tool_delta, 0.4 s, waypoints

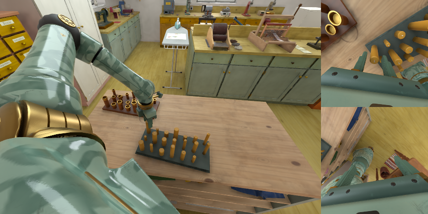R 444 244 -117, -1 100 1, 70 1 -71, 110. L -64 510 412, 0 100 0, 51 0 -86, 42. Base. Camera 612, 0 70 72, 100 0 0

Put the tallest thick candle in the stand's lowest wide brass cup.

R501499500499500500500 L500500500500500500458 B500500500
